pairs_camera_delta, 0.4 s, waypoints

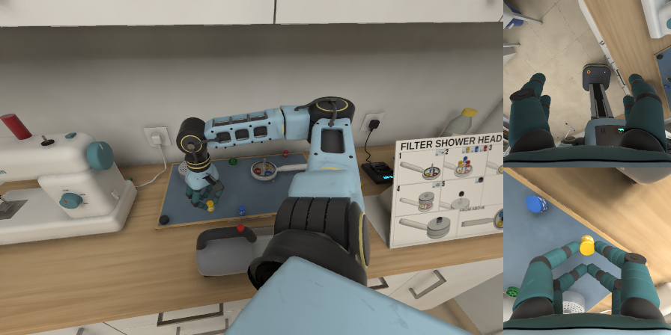R -135 97 592, -1 77 64, -74 43 -52, 16, tips 19 -16 130, 19 16 130, -19 6 127, -19 -7 127. L -483 86 53, 0 77 64, 44 -58 69, 112, tips 19 66 131, 19 -66 131, -19 -66 131, -19 66 131. Base. Head -64 40. Camera 532, 0 -77 -64

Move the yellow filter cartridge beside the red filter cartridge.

R: position x=+53 y=-88 z=+14 rotation rx=+0.0 ry=+12.3 rz=+10.0 grip=-15 thumb thumb_x=+0 thumb_y=+9 thumb_z=-3 index index_x=+0 index_y=-16 index_z=-6 middle middle_x=+0 middle_y=-5 middle_z=-3 ring ring_x=+0 ring_y=+5 ring_z=-3 | L: position x=+0 y=+0 z=+0 rotation rx=+0.1 ry=+0.0 rz=+0.0 | base forward=+0 left=+0 turn_left=+0.0 | head pan=+0.1 tilt=+0.0
